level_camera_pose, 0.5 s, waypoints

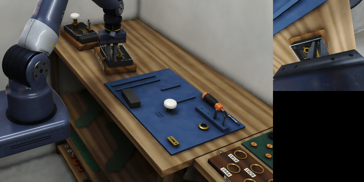R -63 683 1354, -1 100 -1, -94 -1 -35, 15. Base. Camera 755, 4 53 85, 100 -7 0
R484671588499600499406499465015 B500500500

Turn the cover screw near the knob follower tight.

R484671588500600500422500437015
